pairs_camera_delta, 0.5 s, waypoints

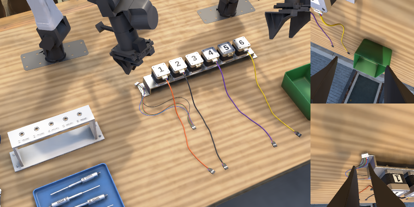R -75 -99 1170, 26 75 61, 63 -61 48, 20. L 369 -202 1198, 1 97 24, 88 -12 47, 75. Camera 961, 5 -57 -82

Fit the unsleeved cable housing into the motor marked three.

R: position x=+9 y=+28 z=+22 rotation rx=-6.0 ry=+8.9 rz=-2.7
